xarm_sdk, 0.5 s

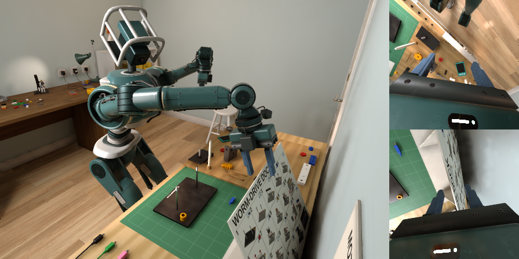R 645 -408 272, 35 -10 -93, 90 -24 37, 50. L 321 151 281, -4 -8 -100, -23 97 -7, 87. Base. Camera 619 -970 637, -25 87 -42, 96 29 3
right.set_servo_cartesian([645.0, -408.2, 272.3, 158.4, 0.3, 74.8])
right.set_gripper_position(387)
left.set_servo_cartesian([321.5, 151.0, 281.3, -175.9, -3.6, -167.2])
left.set_gripper_position(670)
base.move(0.0, 0.0, 0.0)

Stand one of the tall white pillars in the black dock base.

right.set_servo_cartesian([638.2, -405.7, 293.4, 164.5, 0.1, 74.9])
left.set_servo_cartesian([395.0, 234.4, 219.0, -169.4, -14.9, -135.4])
left.set_gripper_position(341)
